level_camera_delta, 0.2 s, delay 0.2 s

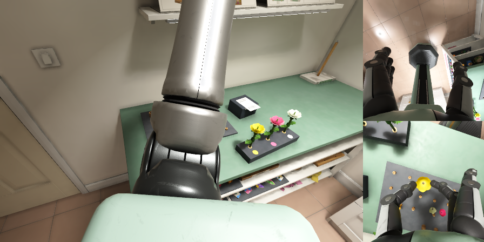R 118 441 562, 21 94 -27, -76 -2 -65, 28, tips 0 -24 145, 23 89 140, 0 22 146, -23 87 141. L -433 311 -89, 0 100 0, 7 0 100, 126, tips 0 76 145, 23 -74 147, 0 -74 147, -23 -74 147. Base. Head -86 41. Camera 605, 0 65 76, 100 0 0

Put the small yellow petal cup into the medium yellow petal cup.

R566473478500500499485t500504499i500504496m500493498r500500500 L500500500 B500500500
